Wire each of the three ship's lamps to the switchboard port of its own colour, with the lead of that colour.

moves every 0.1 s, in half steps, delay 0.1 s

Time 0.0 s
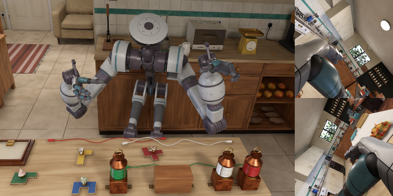C531 R442678568594493466467505406119t521486652i530630654m506630655e389781672 L586633529451496413413511548119t521513652i530370654m506370654e618750598

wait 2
R500502500 L500502500
Re505498506 Le500500507
Re508494511 Le500500513
Re508492514 Le499500516
R500502500e509492516 L500502500e499500516
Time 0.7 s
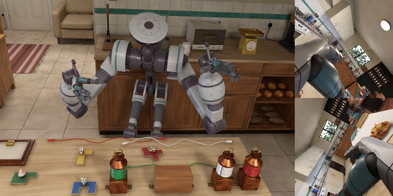C531 R442678568594493466467505406119t521486652i530630654m506630655e390780673 L586633529451496413413510548119t521513652i530370654m506370654e618750599

Re510492517 Le499500518
Re513488520 Le498500521
R500502500e514486522 Le498498524
Re515486524 L500502500e498498527
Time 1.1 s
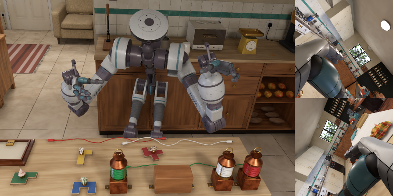C531 R442679568594493466467505406119t521486652i530630654m506630655e392778676 L586633529451496413413511548119t521513652i530370654m506370654e618750603

Re517484525 Le496498528
R500502500e518482527 Le496498531
Re517480530 Le497496532
Re517478530 Le497494532
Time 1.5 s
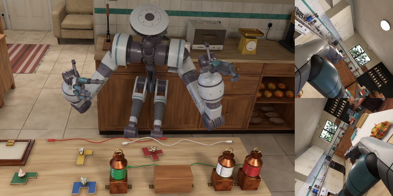C531 R442679568594493466467505406119t521486652i530630654m506630655e396775682 L586633529451495413413511548119t521513652i530370654m506370654e618749609

R500502500e519478528 Le495494534
Re519478528 Le494494535
Re519476528 Le494494535
R500502500e518474527 Le494492535
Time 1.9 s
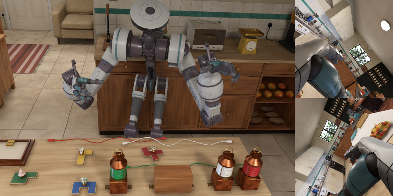C531 R442679568594493466467505406119t521486652i530630654m506630655e400770688 L586633529451496413413511548119t521513652i530370654m506370654e617748616

Re518474527 Le494492535
Re518474527 Le492490536
Re519472526 L502502499e492490539
Re519470526 Le492488539
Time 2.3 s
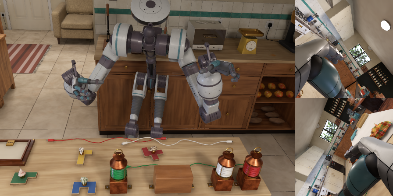C531 R442679568594493466467505406119t521486652i530630654m506630655e404764694 L586633529451496413413511548119t521513652i530370654m506370654e615746624

Re519470526 Le492486539
Re519468526 Le490486540
Re519468526 Le489484541
Re519466526 Le490482543
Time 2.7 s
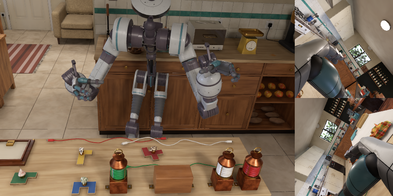C531 R442679568594492466467505406119t521486652i530630654m506630655e408758699 L587633529451496413413511548119t521513652i530370654m506370654e613743633

Re521466524 L500500500e490480543
R501500502e523464523 Le490478543
R501500502e520466520 Le490478540
Re515472516 L500500500e493482533
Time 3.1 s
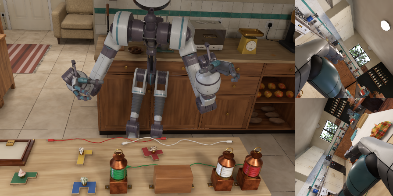C531 R442679568594492466467505406119t521486652i530630654m506630655e413751704 L586633529451495413413511548119t521513652i530370654m506370654e611739642

R500500500e510476513 Le494484525
Re509480508 L500498500e494486519
L500496500e495488514
Le494492509
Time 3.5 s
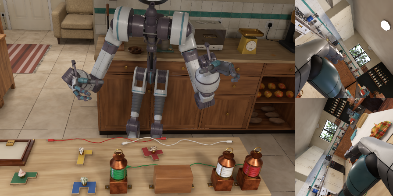C531 R442679568594492466467505406119t521486652i530630654m506630655e416746708 L587633529451496413413511548119t521513652i530370654m506370654e610736649

R500496500 L500496500
hold
L500498500
hold
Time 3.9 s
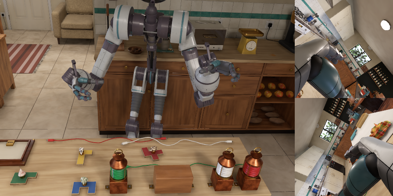C531 R443679568594493466467506406119t521486652i530630654m506630655e416744708 L586633529451496413413510548119t521513652i530370654m506370654e609735650

R500498500
hold
hold
B507500509
B520500524
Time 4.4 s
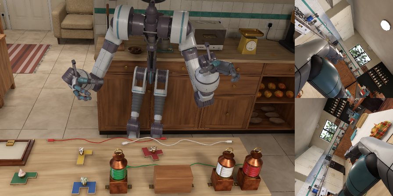C531 R442679568594493466467505406119t521486652i530630654m506630655e416744708 L586633529451496413413511548119t521513652i530370654m506370654e609735650

B532500539
B536500542
B528500533
hold
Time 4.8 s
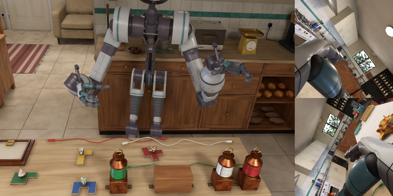C531 R456679551597493475476505403119t521486652i530630654m506630655e416744687 L603633525460496409409510540119t521514652i530370654m506370654e614735648

hold
hold
hold
hold
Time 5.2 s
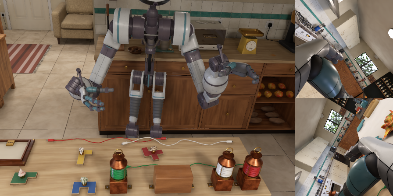C531 R460678547597492478478505402119t521486652i530630654m506630655e417744682 L607632526462495408408511538119t521514652i530370654m506370654e615735647

hold
hold
hold
hold
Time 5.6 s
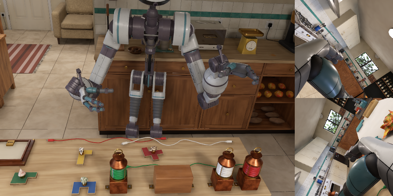C531 R460679546597493478478506403119t521486652i530630654m506630655e417744682 L607633524462496408408510538119t521514652i530370654m506370654e615735647

hold
hold
Li498500500m500510500
Li496500500m500537493
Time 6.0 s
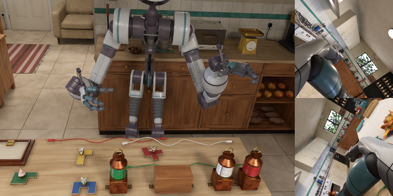C531 R460679546597493478478505403119t521486652i530630654m506630655e417744682 L607633525462496408408511538119t521514652i530370654m506370654e615735647

Li493500499m501564468
Li494500499m502560450
Lm503535449
hold
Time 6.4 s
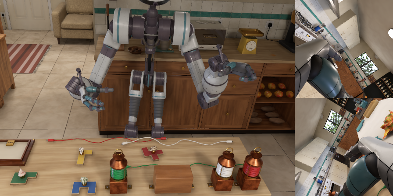C531 R460678546597493478478505403119t521486652i530630654m506630655e417744682 L607633525462496408408511538091t521514652i523371653m507434624e615735647

Lm501502489
Lm500500497
hold
Rm500499500
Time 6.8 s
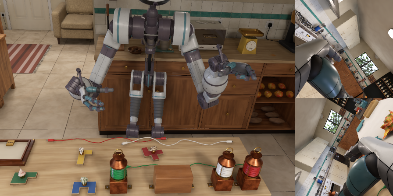C531 R460678546597493478478505403119t521486652i530630654m506630655e417744682 L607633525462496408408511538085t521514652i522371653m508445594e615735647

Ri498500500m500485501
Ri495500500m500447484
Ri493500499m502430455
Ri494500499m503447446
Rm502478461
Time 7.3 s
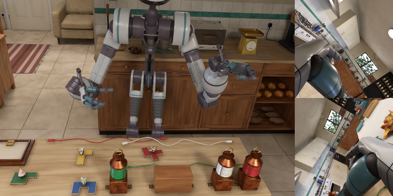C531 R460678546597493478478505403096t521486652i525629653m506576637e417744682 L607633525462496408408511538085t521514652i522371653m508445594e615735647

hold
Rm500498492
Rm500500494
hold
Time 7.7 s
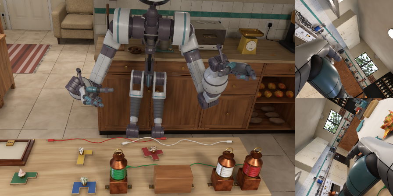C531 R460678546597493478478505403085t521486652i522629653m508554597e417744682 L607633525462496408408511538085t521514652i522371653m508445594e615735647

Rt500501500i500495501 Lt500499500i499505501
R502504496501500504500t500504501i500489502 L503508500502500496500t500496501i499511502
R504510492498500511500t500507502i500487502 L509518498506502491500t500493501i500514502
R508516487497500520500t500509501i500487501 L515532496509502486500t500491501i500513501
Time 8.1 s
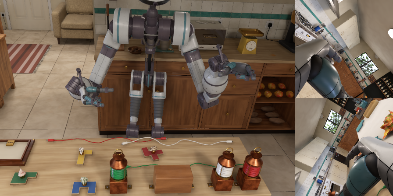C531 R460679546597494478478505403081t522488652i522624654m508554593e416744682 L607633525462497408408511538081t522512652i521376654m508445594e616735648

R512522483498502527500t500511500i500489500 L519544496512504479500t500490500i500511500
R514528479500502533500t500511500i500489500 L522552496515504474500t500490500i500510500e577478552
R516530478499502536500t500510500i500490494 L525556496517504470500t499489500i500510494
R517530477498500537500t500510500i501489488 L525560496519504468500t499489500i501511488
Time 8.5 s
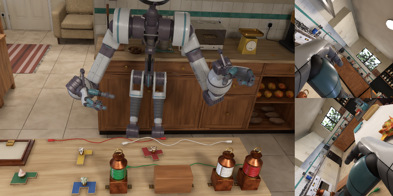C531 R462684542597511477477500403060t522501653i522608655m508554593e411741678 L611643524460510409411522541061t522500653i521392655m508445594e628732656

R518532474498500537500t500509499i502490484 L524562495519506468500t500490498i502510484
R516530475498502537500t500510493i502491487 L524560495517506470500t501490492i503509486e573458547
R517532477498502537500t501510486i502492493 L525560493518504471500t502489484i502509492e570456542
R517532477498502537500t502511481i501491497 L524560495518504471500t502490482i501509497
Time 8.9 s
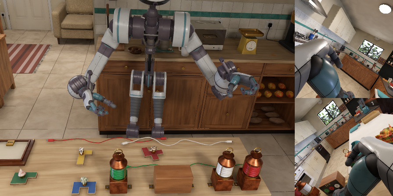C531 R466692537590536476478491403040t522513652i524593638m508554593e406737673 L616657523462531413420536548039t522486651i524407638m508445594e643725667

R519532476498502537500t501509486i501491499 L524560495519504468500t501492488i501510500
R519534476498502537500t501509493 L522562493519504468500t501492495i501505500
R519534476498502537500t500509498i500495500 L522562493517504470500t500490499i500505500
R519532476498502537500t500508500i500496500 L522562493518506471500i500504500e550448520
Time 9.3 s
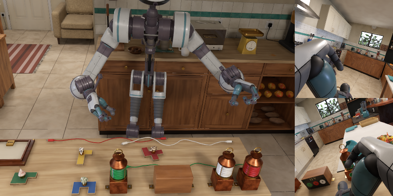C531 R469700532577559474480483404022t524526633i526582635m508554593e403734666 L622671522469551419430546555022t524474634i526418635m508445593e655716674

R519532476498502537500t500506500 L521562494520506470500t500494500e549444515
R522534476498502537500t500502500i500498500 L521560494519504468500t501500500i500501500e542446509
R522534476498502537500t500502500 L521562494517504470500t501496498i501508497m500500498
R522536476498502537500t500502500 L521562494517504470500t500501500i500501500m500500499
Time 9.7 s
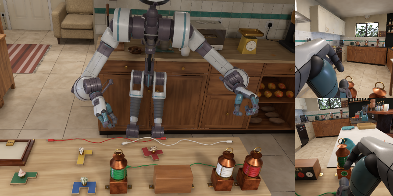C531 R473709526558577471484476404011t524535633i526579635m508554593e404731659 L627685521480567428444552564012t524466634i526422635m508445593e664705677

R521534474498500537500t500499500 L520562493518504471500t500497500i500499500
R522534476498500537500t501503498i501496498m500500498 L521562492518504471500t500497499i500501500
R520536477498502537500t500501500i500500499m501500500 L521562492519506468500t501489496i502509496m500500497e522460489
R522536476498502537500t500502499i500498499 L520564493519506468500t500500501i500498501m500500501e519464486
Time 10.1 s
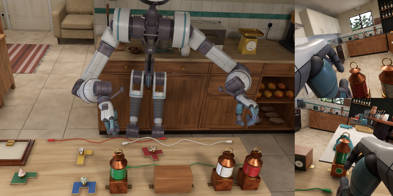C531 R476717521535589470491471405010t524536633i526578635m508554592e407729651 L632699520495579438458554573008t524463633i526424635m508445592e669698677

R522536476498502537500t501505499i501496499m500500498 L520562493517504470500t499501502i499495502e512474483
R522538476498502537500t501508497i501492497m500499496 L520566493518504471500
R522538476498502537500t500500501i500503501m500500501 L520562493517504470500
R522538476498502537500i499506502 L520564493517504470500
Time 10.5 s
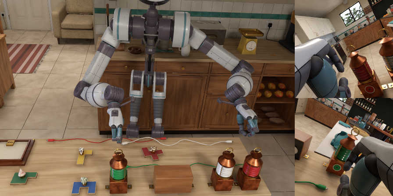C531 R480725516509594467498468405002t525541631i527573633m509554590e412729644 L638714519512585449473552581007t524461633i526423635m508445593e672692673

R523538477499500536500 L518566494518504471500
R522538476498500537500 L518566494518504471500
R522540476497502535500 L520566493517504470500
R520538477497502532500 L517562492515504471500
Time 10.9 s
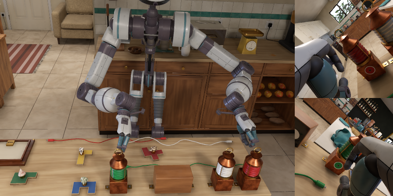C531 R483733510483592466506467406007t524538633i526578635m509554593e419728638 L643728518530587461487545588007t524461634i526422635m508445593e671693669

R520532480497500530500 L515554494515504474500
R514524485498500524500 L512542496513504480500
R510518490499500518500 L509530498508502487500e496500488
R506510495 L504514499504500492500
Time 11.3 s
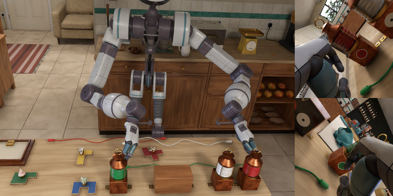C531 R486740506463586465512467406008t524538633i526578635m509554593e426727633 L647740517545584469497536593007t524461634i526422635m508445593e668695665

R502504499500500503500
hold
hold
R503506500505502496500 L500506500505500506500
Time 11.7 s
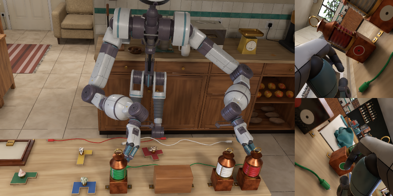C531 R487741505459584464514467407008t524538633i526578635m509554593e427727632 L648742517549582471499534594007t524461634i526422635m508445593e668695663

R506510501510504490500 L497512500510498513500
R506514501516506485500e510498490 L496516498513496518500
R508518501520506480500e513496488 L493522498517496522500
R508518501522506479500 L494524499519496526500
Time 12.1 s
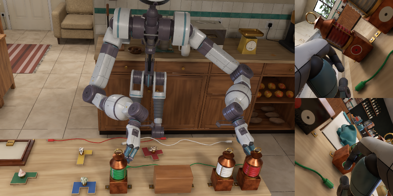C531 R488744506463589471509473404008t524538633i526578635m509554593e429727631 L647744518542588476495528596007t524461634i526422635m508445593e667695662

R508520501522508479500 L496522498519496526500
R507522502522508479500 L496524498519494526500
R507526502521506482500 L493526498518494524500
R504534502513504488500 L494534499512496516500
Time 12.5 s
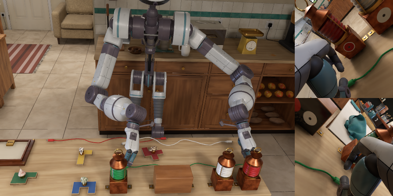C531 R490749507477597488501488401008t524538633i526578635m509554593e434727628 L645750518525596491487513598007t524461634i526422635m508445593e666694657

R503542500505502494500 L497542500506498508500
R501536502 L500536500502500503500
R500520500500500500500 L500522500
R500514500 L500516500
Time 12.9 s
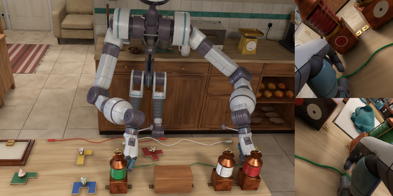C531 R491756507483598495499494400008t524538633i526578635m509554593e436728629 L644758518518598497485506599007t524461634i526422635m508445593e664697655

R500516500 L500516500
R500510500 L500510500
hold
Lt501501500
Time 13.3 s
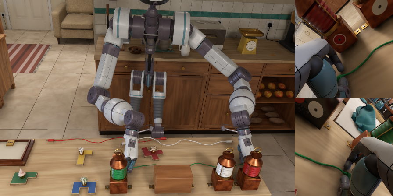C531 R491758507483598494499494400007t524539633i526579635m509554593e436729630 L644759518518598497485506599007t524461633i526422635m508445593e663698656

hold
Rt500503501i500499501 Lt501498501i500501501
R500508500501502502500t500506501i500496501 L498506501502498499500t500496501i500504501
R500506500
R500508500500502500500i500495500 L497506500500498500500t500496500i500505500
